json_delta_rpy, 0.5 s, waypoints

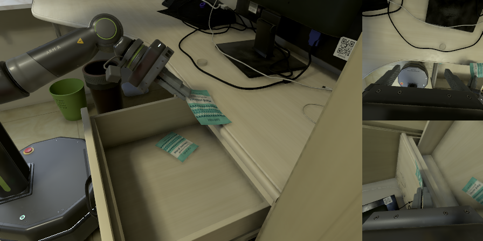R 489 -420 277, 65 -50 -57, -46 34 -82, 3. L 605 -108 463, 0 0 -100, 0 -100 0, 110. Camera 300 -834 574, 31 70 -64, 92 -39 1

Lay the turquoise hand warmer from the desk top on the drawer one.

{"right": {"position": {"x": -50.2, "y": 32.0, "z": -19.3}, "rotation": {"roll": 4.9, "pitch": 6.1, "yaw": 16.7}, "grip": 0.06}, "left": {"position": {"x": -0.2, "y": -0.6, "z": 0.1}, "rotation": {"roll": 0.0, "pitch": -0.1, "yaw": 0.0}}}
